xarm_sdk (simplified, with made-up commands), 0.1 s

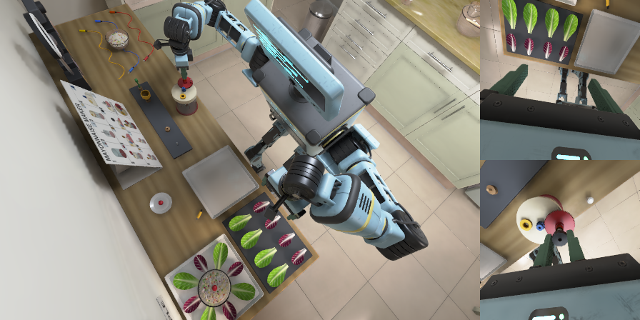R 351 -433 1035, 0 -1 -100, -43 -91 0, 25. L 413 240 1183, 0 0 -100, 0 -100 0, 110. Base. Camera 641 256 1819, -30 -26 -92, -81 58 10
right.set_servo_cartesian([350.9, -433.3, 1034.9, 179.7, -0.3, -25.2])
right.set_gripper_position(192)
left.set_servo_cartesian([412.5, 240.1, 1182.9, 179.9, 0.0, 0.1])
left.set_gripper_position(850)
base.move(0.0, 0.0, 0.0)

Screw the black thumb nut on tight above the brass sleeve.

right.set_servo_cartesian([351.9, -433.6, 1031.9, 179.8, -0.3, -25.3])
right.set_gripper_position(0)
